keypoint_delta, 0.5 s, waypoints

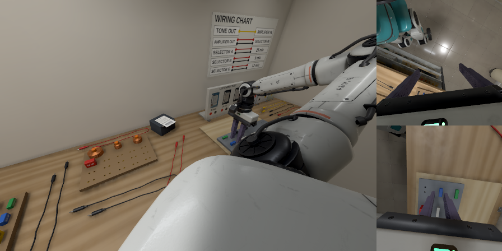R 246 427 498, 0 100 0, -48 0 88, 29. L -324 214 -299, 0 100 0, -43 0 -90, 128. Base. Head -64 35. Camera 1356, 0 57 82, 100 0 0

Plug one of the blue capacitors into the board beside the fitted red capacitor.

R497533504500501499499501499 L500500500 B500500500 E500500
